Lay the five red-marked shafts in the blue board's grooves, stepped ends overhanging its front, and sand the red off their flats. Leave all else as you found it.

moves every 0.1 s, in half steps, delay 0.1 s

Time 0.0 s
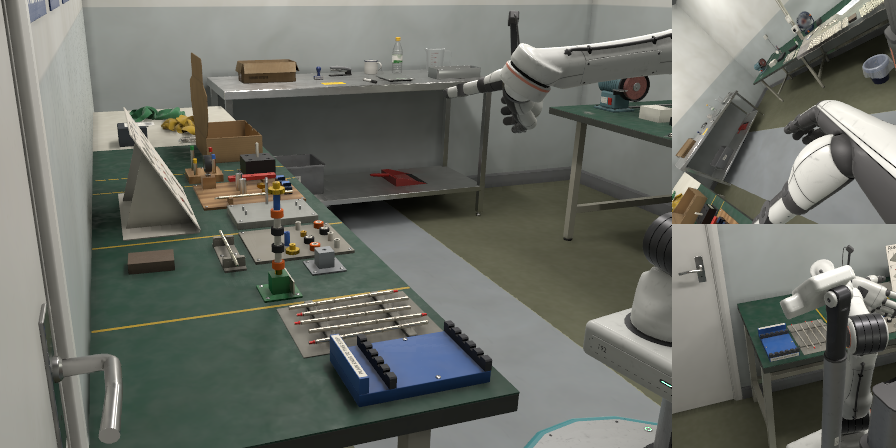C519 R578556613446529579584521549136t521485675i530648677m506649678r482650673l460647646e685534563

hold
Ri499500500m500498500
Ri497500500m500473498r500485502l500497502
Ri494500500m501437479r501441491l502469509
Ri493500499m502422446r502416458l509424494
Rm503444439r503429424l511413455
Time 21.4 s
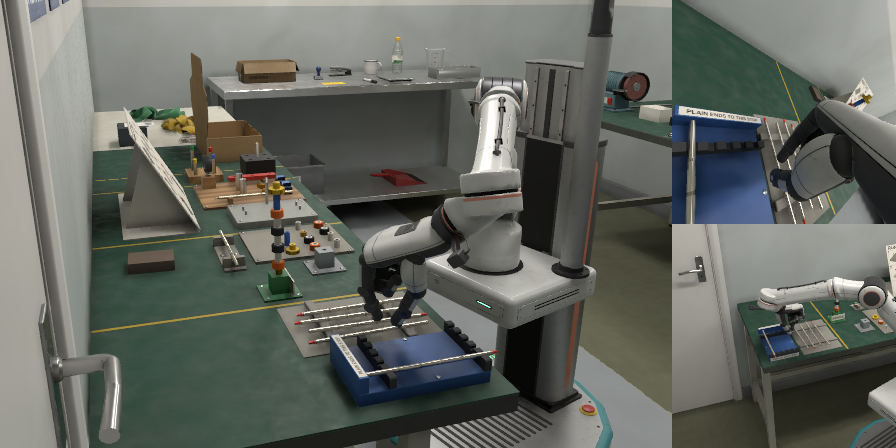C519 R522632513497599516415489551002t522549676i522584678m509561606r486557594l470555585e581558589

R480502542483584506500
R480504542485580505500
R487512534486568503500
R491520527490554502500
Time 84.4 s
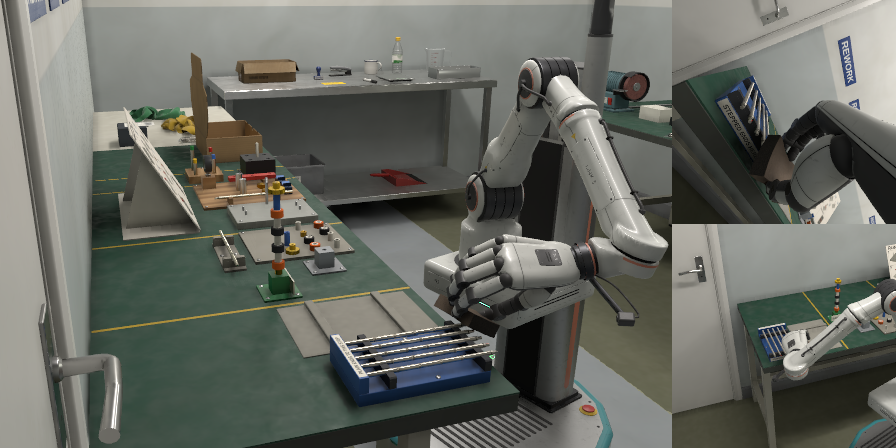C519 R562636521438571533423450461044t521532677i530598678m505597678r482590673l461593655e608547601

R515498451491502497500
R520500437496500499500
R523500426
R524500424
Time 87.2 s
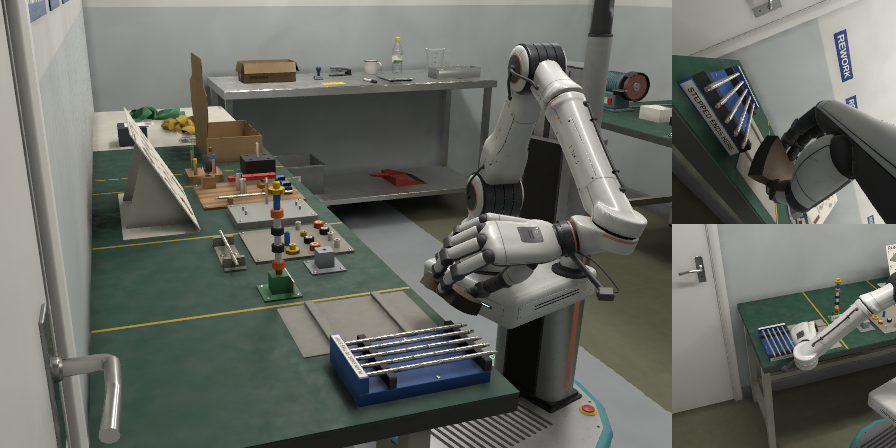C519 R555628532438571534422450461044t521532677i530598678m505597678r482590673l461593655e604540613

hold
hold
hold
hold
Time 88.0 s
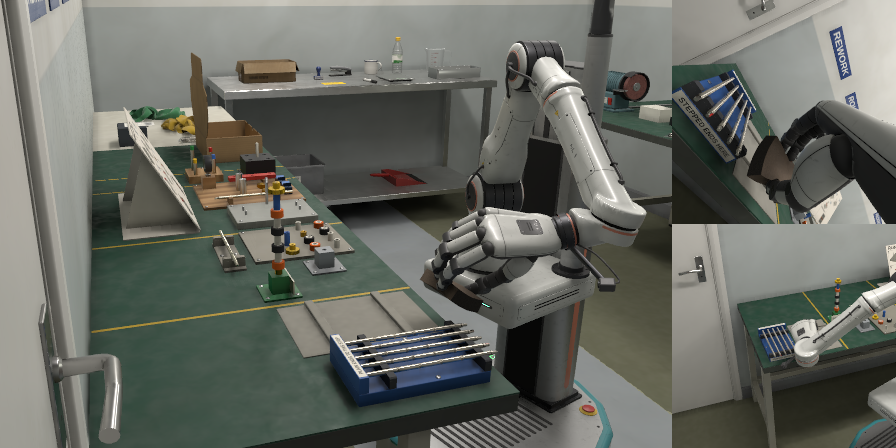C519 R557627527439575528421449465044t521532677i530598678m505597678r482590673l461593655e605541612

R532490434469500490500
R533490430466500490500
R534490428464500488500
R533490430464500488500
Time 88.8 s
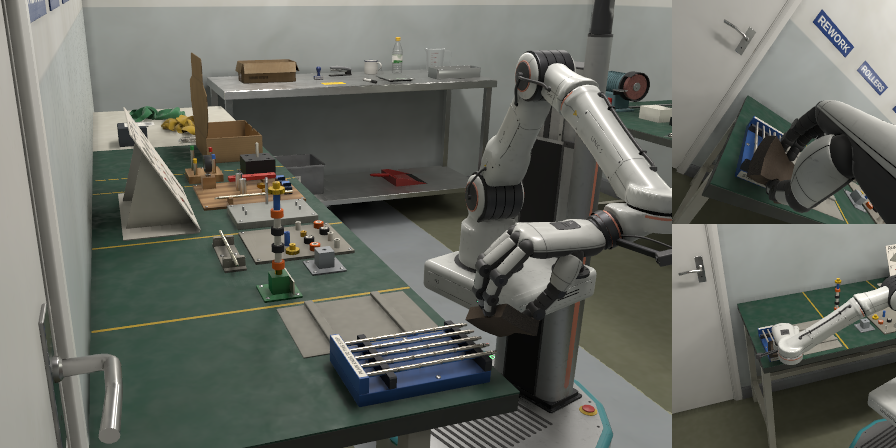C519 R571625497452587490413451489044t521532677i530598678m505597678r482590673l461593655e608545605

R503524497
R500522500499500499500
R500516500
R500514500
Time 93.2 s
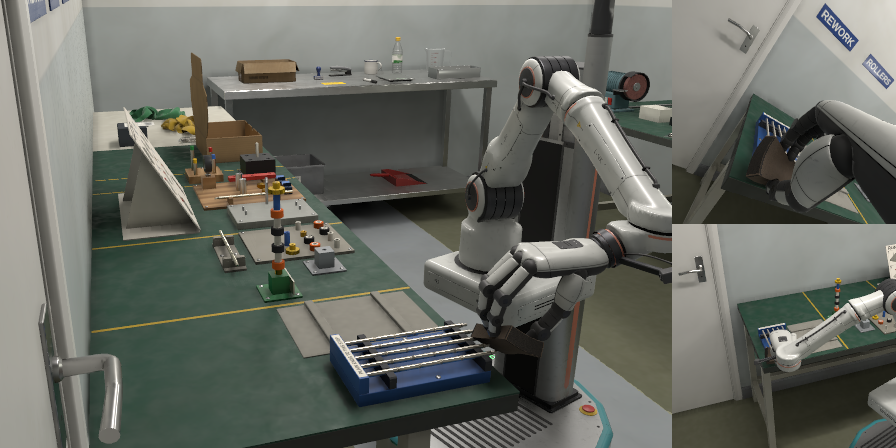C519 R572632495453587489413452489044t521532677i530598678m505597678r482590673l461593655e609547601

R504488487
R504490490
R499486501
R495484512
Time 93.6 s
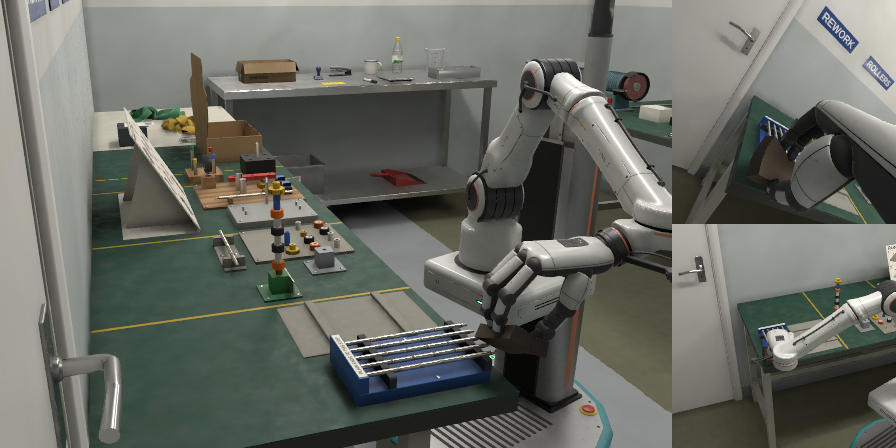C519 R573629493453588489413452489044t521532677i530598678m505597678r482590673l461593655e610548600

R496488510
hold
R500498503
hold
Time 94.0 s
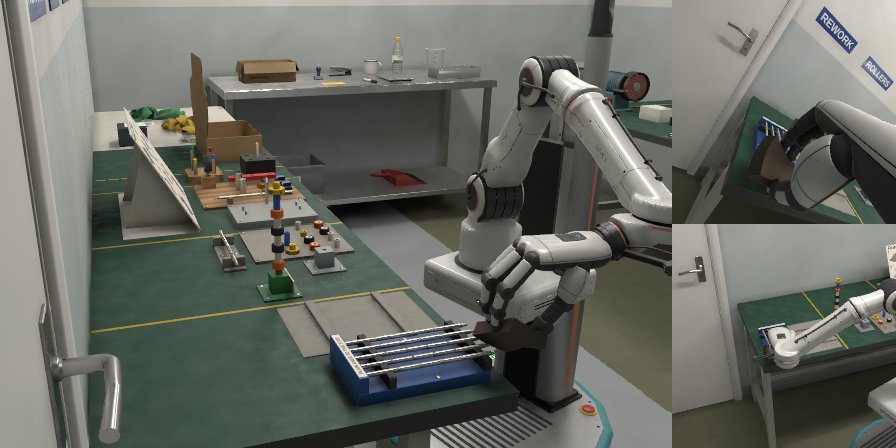C519 R573628494453588489413452489044t521532677i530598678m505597678r482590673l461593655e609547602

R500496503
R497488509
R494480519501500501500
R483482539510500504500
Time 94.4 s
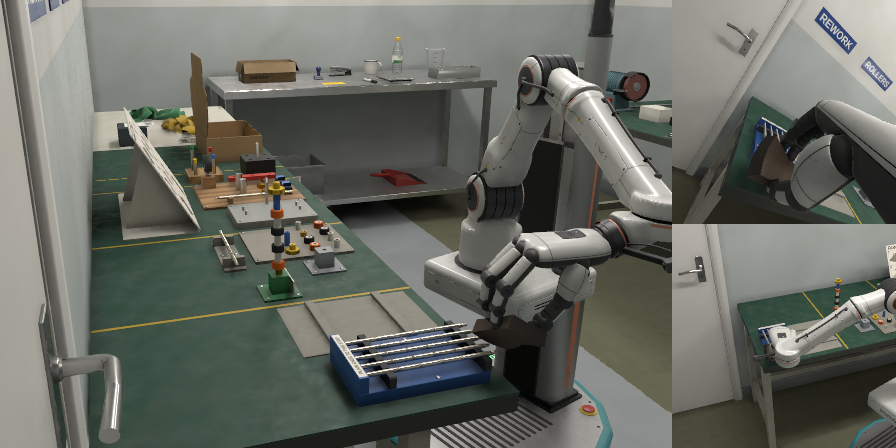C519 R572626496453587489413452489044t521532677i530598678m505597678r482590673l461593655e609546604

R474490558523500508500
R467498573531500510500
R463504581537500513500
R459506585540502513500
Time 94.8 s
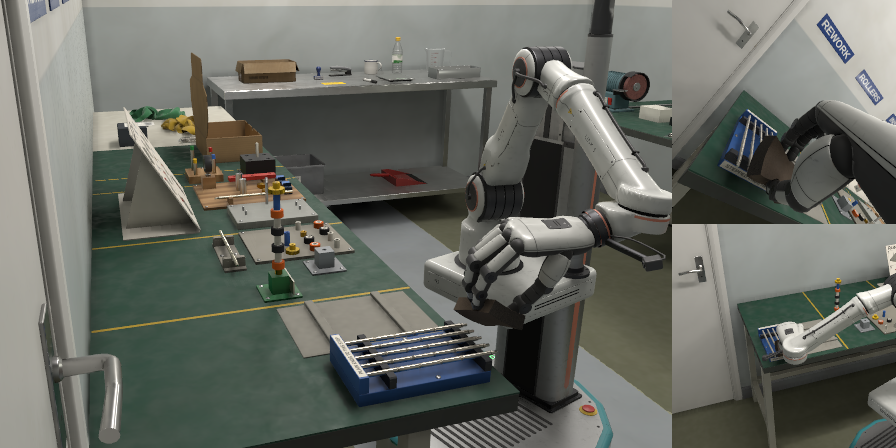C519 R565625511446584507417449478044t521532677i530598678m505597678r482590673l461593655e607542609

R459508585540502513500
R463508578537502513500
R470506565531500510500
R480504545521500506500
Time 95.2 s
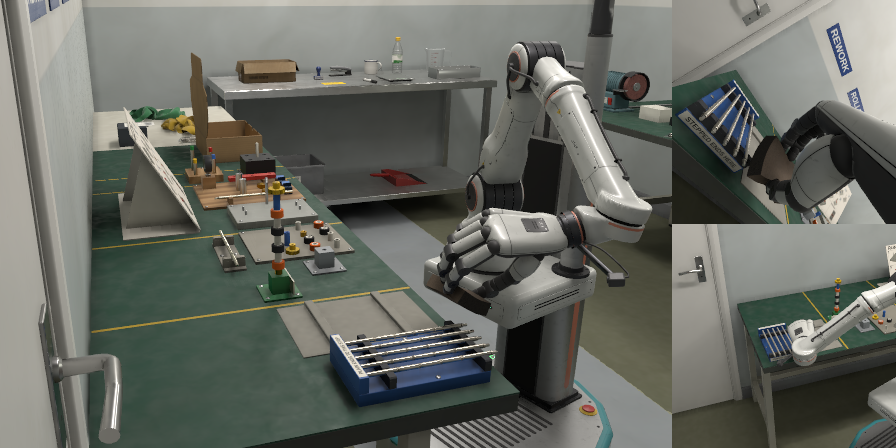C519 R557627528439574529422449464044t521532677i530598678m505597678r482590673l461593655e605540613

R487502529513502504500
R493502513507502504500
R499500504
hold
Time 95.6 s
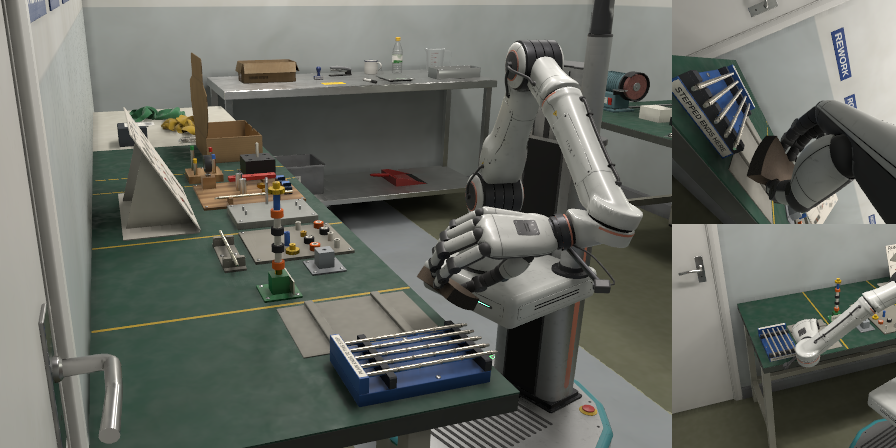C519 R555627532437570534423450462044t521532677i530598678m505597678r482590673l461593655e604540613

hold
R490492510500498497500
R481486523503494494500
R463486545505488488500
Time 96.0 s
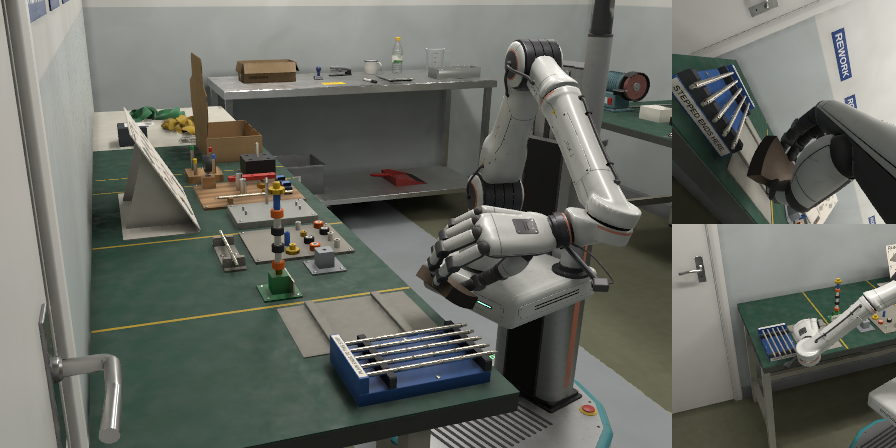C519 R553626534438571533423451460044t521532677i530598678m505597678r482590673l461593655e603539617

R448490564508484483500
R433494580512480476500
R428496586515476470500
R427496587516476468500
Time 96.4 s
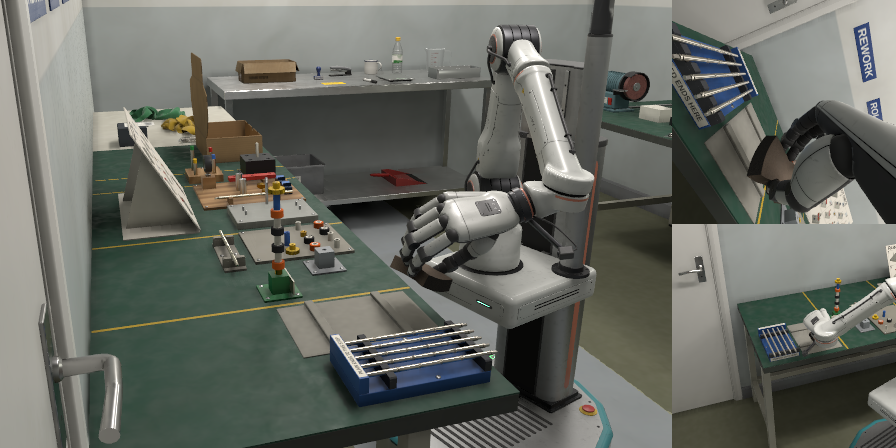C519 R540625550446578532423470444044t521532677i530598678m505597678r482590673l461593655e598533642

R428496583516478468500
R429496582514480467500
R435494576513480468500
R439494571512480473500
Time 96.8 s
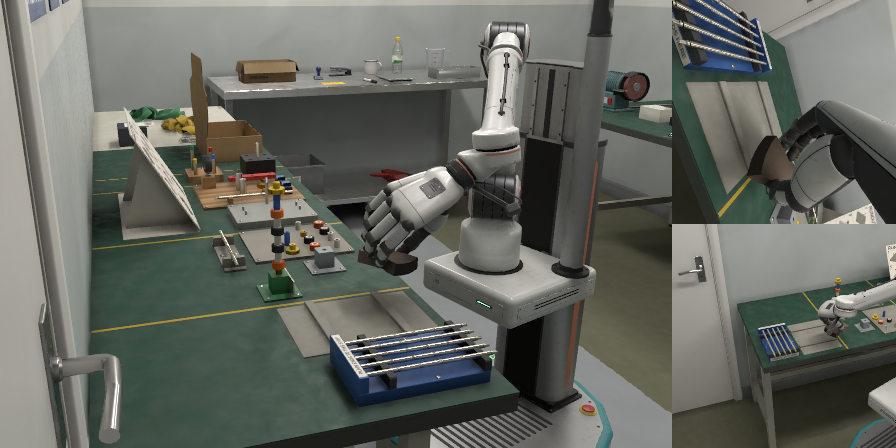C519 R525625567461585535429496430044t521532677i530598678m505597678r482590673l461593655e603534663

R440496567509482476500
R443496564508484477500
R443496564506484479500
R443496564504484481500
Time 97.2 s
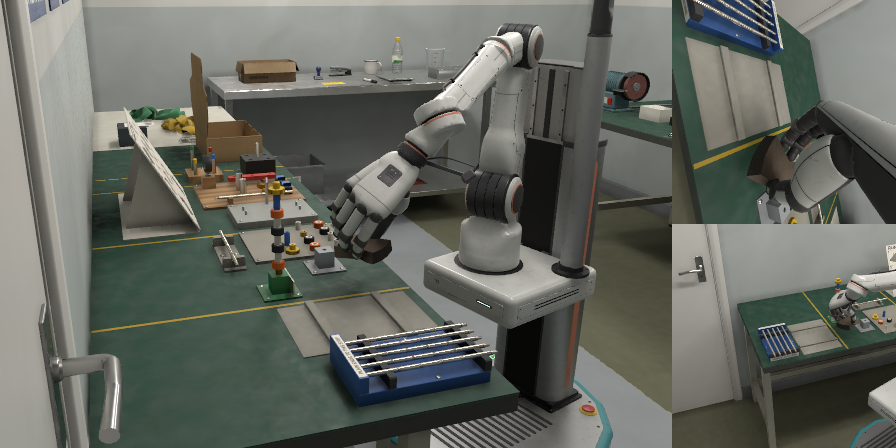C519 R513625581472589536440514421044t521532677i530598678m505597678r482590673l461593655e610535663

R441496566502484483500
R442496569501482484500
R442498571500482489500
R440500573496482496500
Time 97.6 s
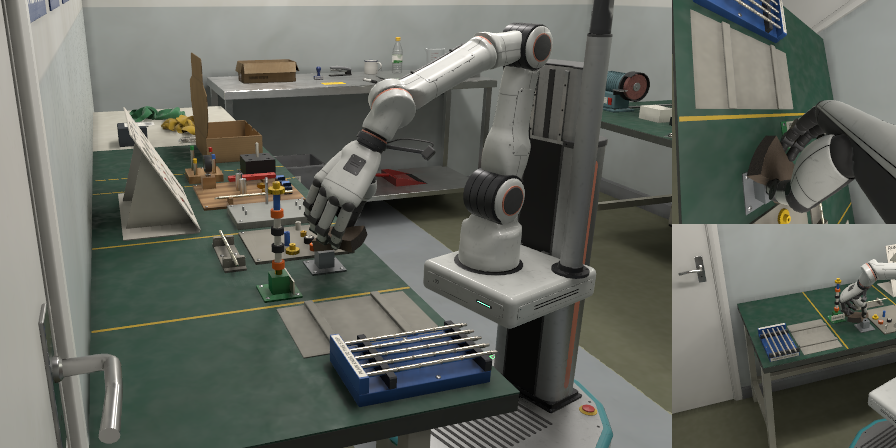C519 R500625596478591534453521414044t521532677i530598678m505597678r482590673l461593655e611534656

R443498573490482502500
R453500565485484510500
R461500557484486518500
R465500552482486522500
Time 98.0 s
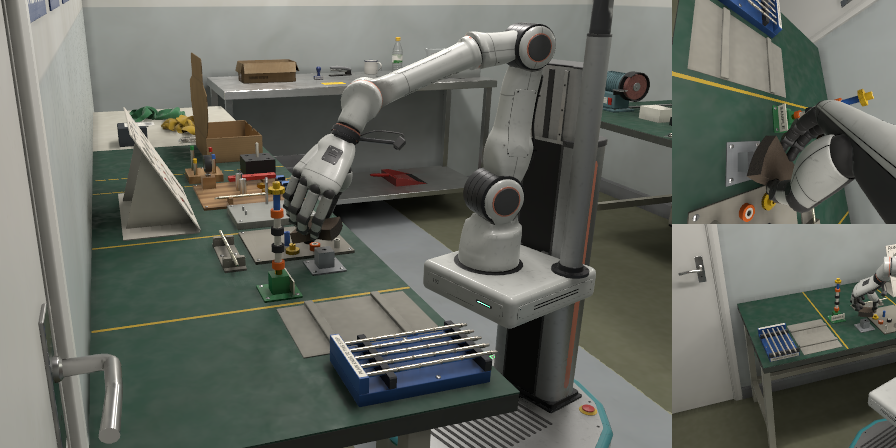C519 R489625609469593521463509407044t521532677i530598678m505597678r482590673l461593655e612534652

R466500551482486522500
R462502547484488523500
R453502544485486522500
R441502543488482522500
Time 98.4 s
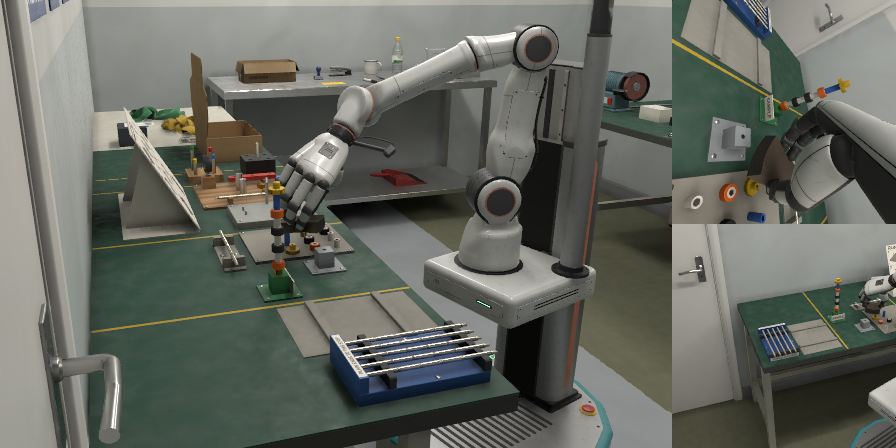C519 R479625619453588505474491404044t521532677i530598678m505597678r482590673l461593655e610533649

R418500530492480517500
R400502516496478513500
R391502497503476506500
R392500481507478501500
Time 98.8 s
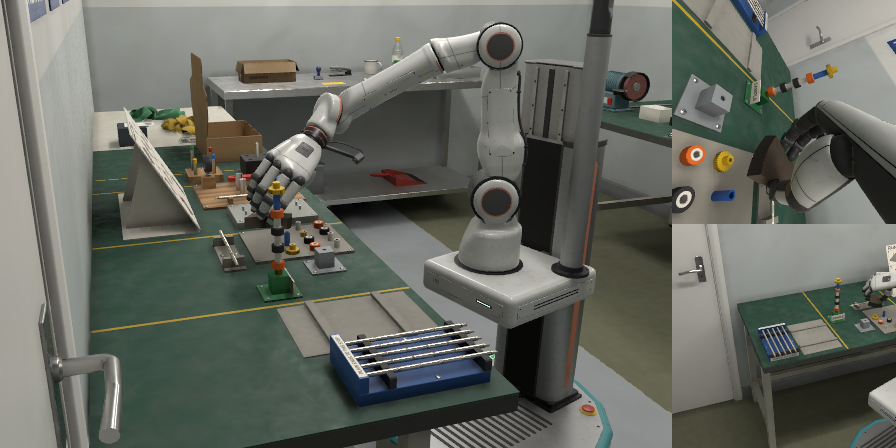C519 R458625622446584493491486401044t521532677i530598678m505597678r482590673l461593655e586533650

R394498473507480501500
R394498473507480501500
R393498471509480503500
R396500471507480504500
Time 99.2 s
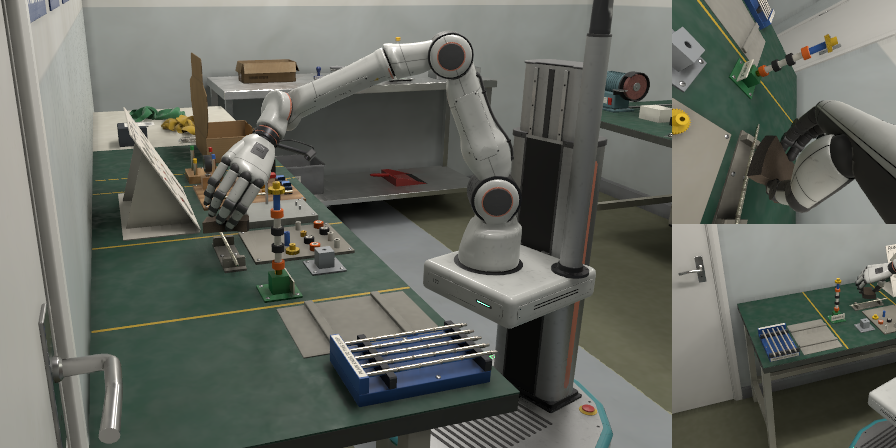C519 R435625616448585490506492400044t521532677i530598678m505597678r482590673l461593655e560541651

R403498475506482503500
R407498476506482503500
R416502476506484505500
R421508479506486505500
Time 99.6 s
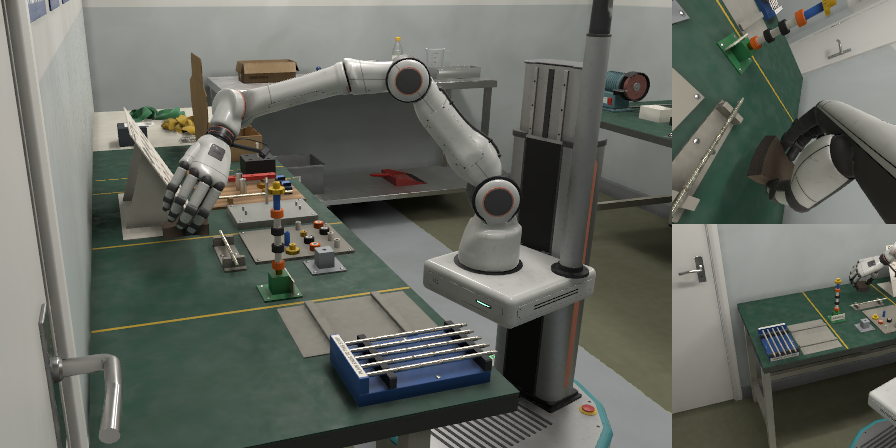C519 R414625611449585487520497402044t521532677i530598678m505597678r482590673l461593655e538556650

R430516481504488504500
R437538482503488506500
R450558486502490504500
R471562492
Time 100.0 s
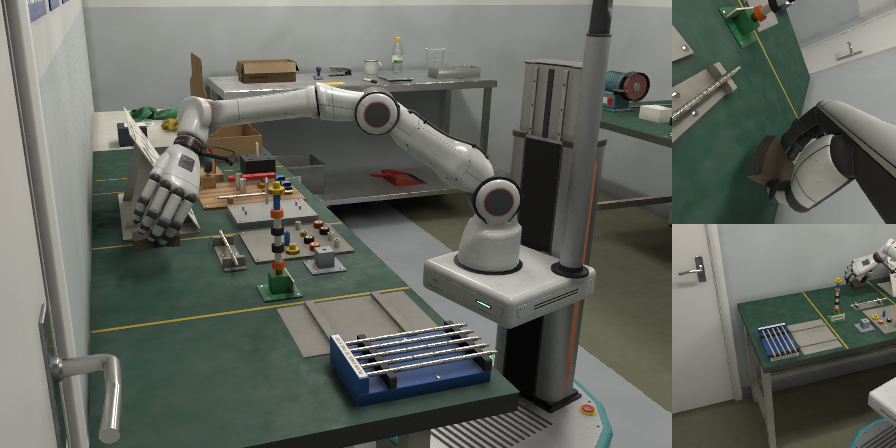C519 R400634607449585485529501404044t521532677i530598678m505597678r482590673l461593655e522575648

R491554497
R501536499
R504522498
R503508500501500501500
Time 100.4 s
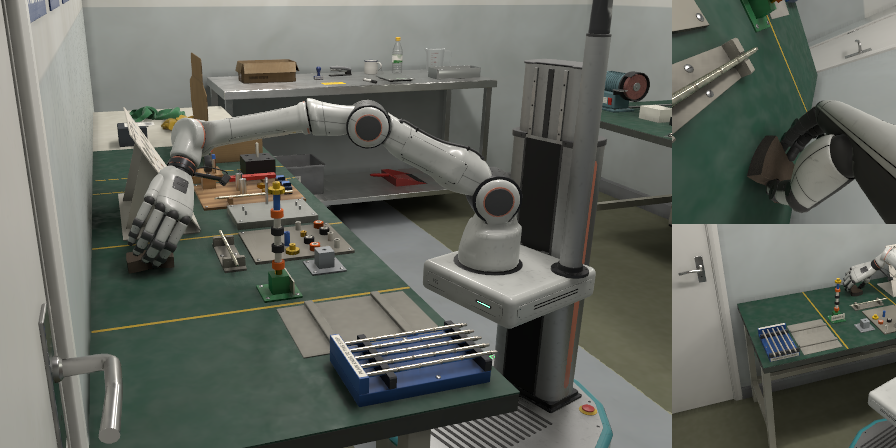C519 R399643607449584485529501404044t520532677i530598678m505597678r482590673l461593655e521578648

R503500500
hold
hold
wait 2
R504498498
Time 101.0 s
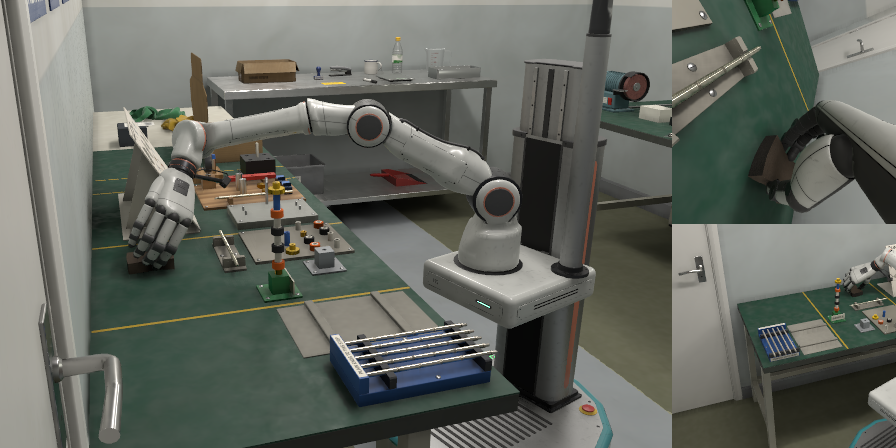C519 R399643607448584485529501404044t520532677i530598678m505597678r482590673l461593655e521578648

hold
R504498498
hold
hold
R501498499499498499500t501505500i500498500m500499500l500501500
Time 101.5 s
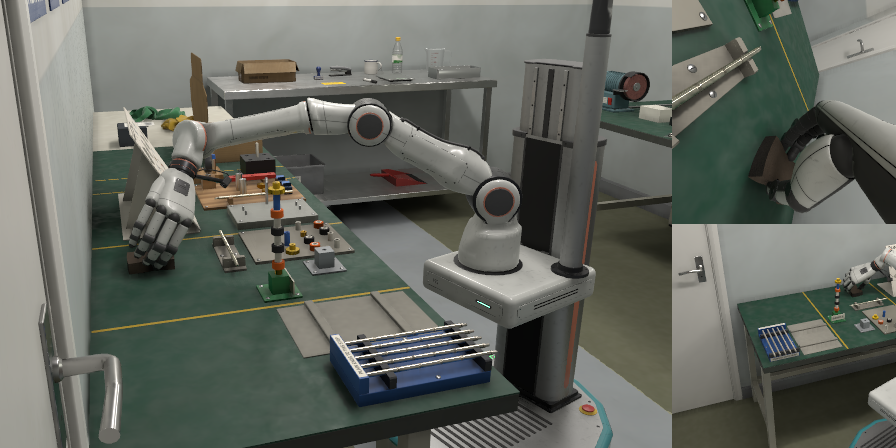C519 R399643607448584485529501404044t520532677i530598678m505597678r482590673l461593655e521577648

Rt501497501i500506501m500507501r500510501l500510502
R503500500500500500500t501485500i500519500m500520500r500525501l499525502
Rt501478499i500525499m500519500r500532500l497532499
Rt501480498i500521498m500520499l501523497
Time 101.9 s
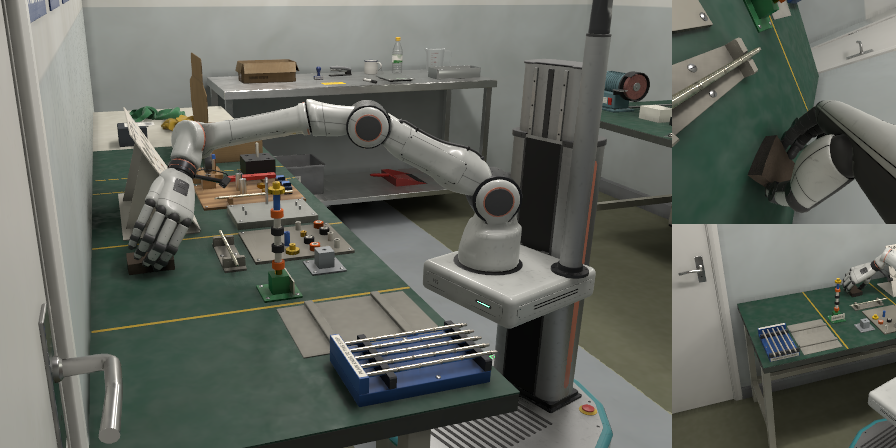C519 R399643606449585485530501405066t521522678i530610679m505610679r482607674l460611658e521578648

Rt500488499i500511499r500513499
Rt500496500i500503500l502503499
Rt500500501
R501496501t500501500l500501500
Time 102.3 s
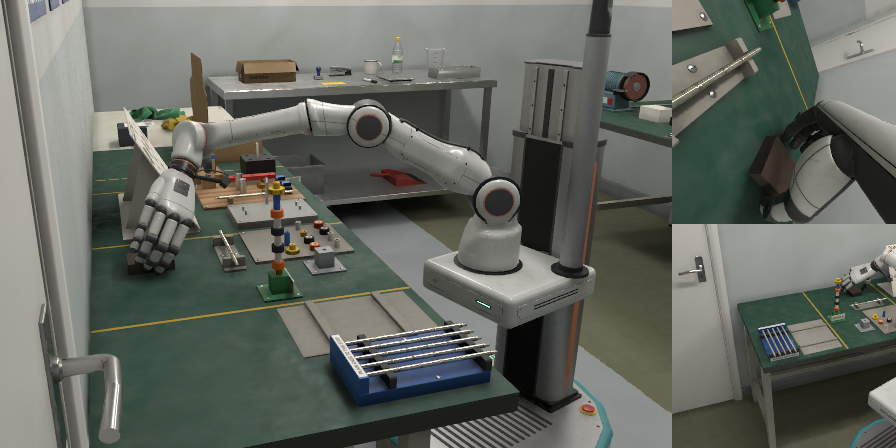C519 R399644606449584485530501405097t521507677i530626678m505625678r482626673l461628655e521578648

R501488501
R503480500
R503464500
R503448500
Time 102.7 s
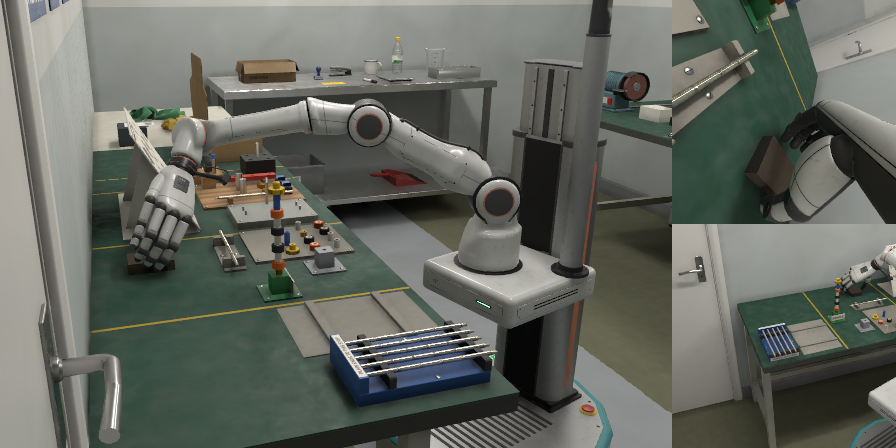C519 R399640606449585485530501405096t521508676i530625678m505625678r482626673l461628655e521577648

R510430501
R526426505
R550436511
R570448516
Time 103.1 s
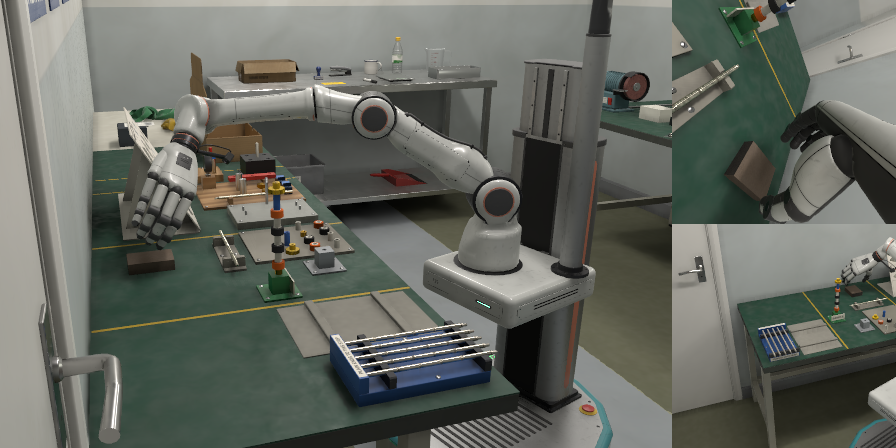C519 R405626608448584485530501405096t521508676i530625678m505625678r482626673l461628655e527568648

R581462518
R581474518
R571484517
R554488512
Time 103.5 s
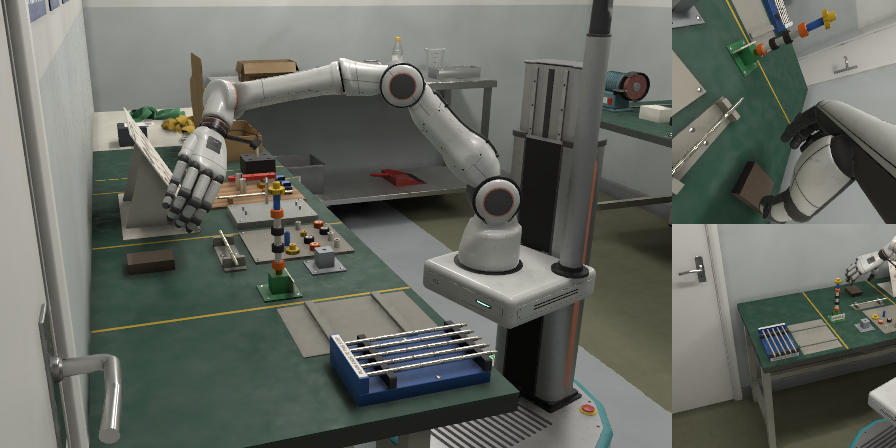C519 R421619612448584485530501405096t521508676i530625678m505625678r482626673l461628655e543552650

R537492507
R523496505
hold
hold
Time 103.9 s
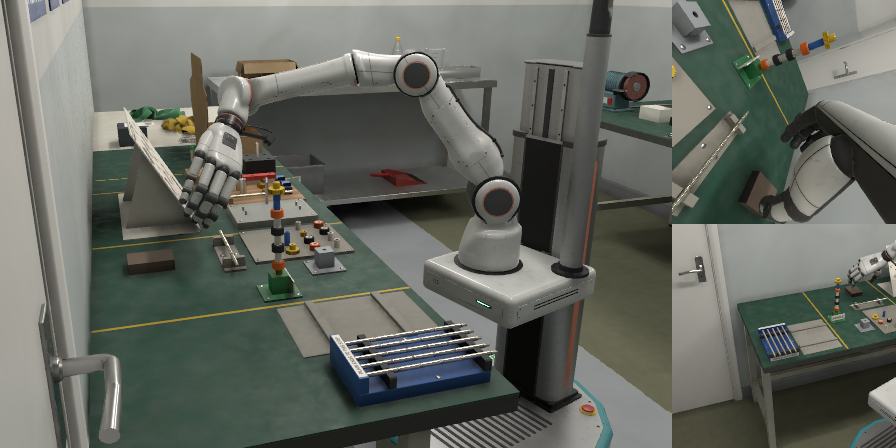C519 R426619613448584485530501405096t521508676i530625678m505625678r482626673l461628655e547549650

hold
hold
R503496500
hold
hold
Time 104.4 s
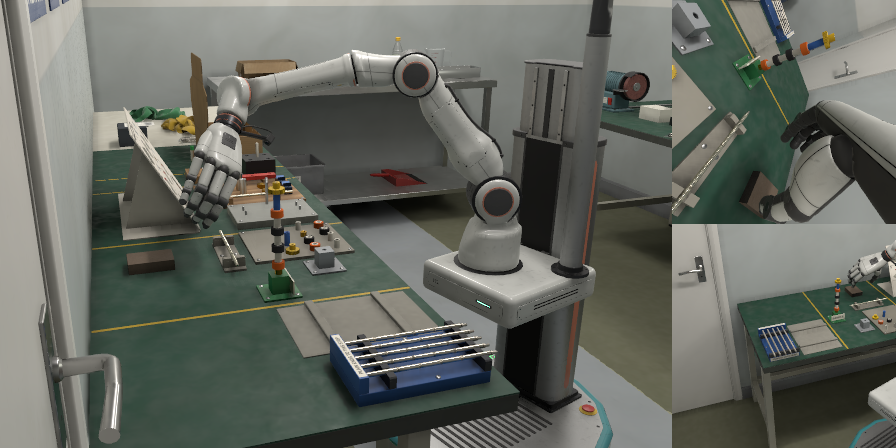C519 R426619613449585485530501405096t521508676i530625678m505625678r482626673l461628655e547549650

hold
hold
hold
hold
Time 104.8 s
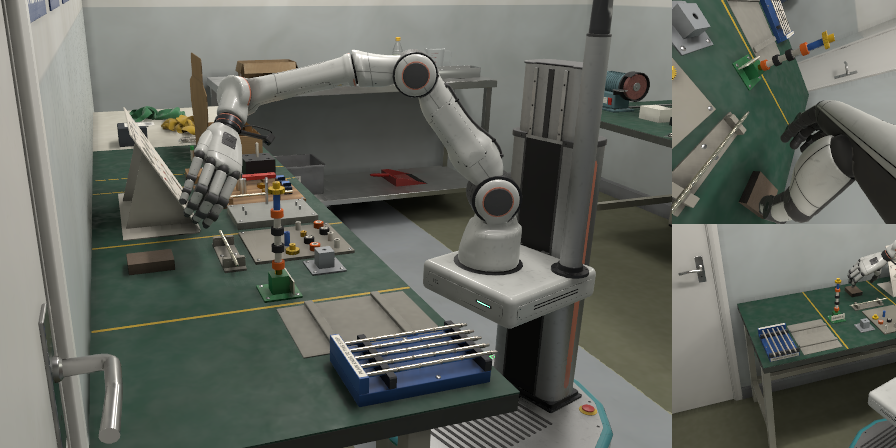C519 R426619613449585485530501405096t521508676i530625678m505625678r482626673l461628655e547549650

hold
hold
hold
hold
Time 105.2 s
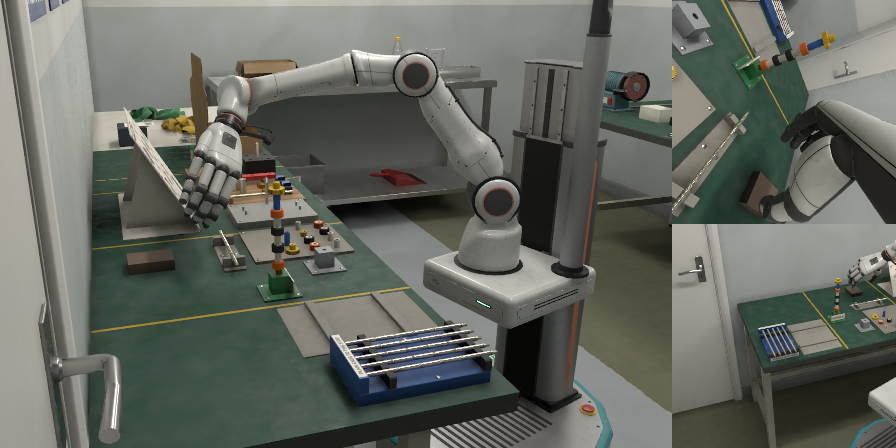C519 R426619613449585485530501405096t521508676i530625678m505625678r482626673l461628655e547549650

done
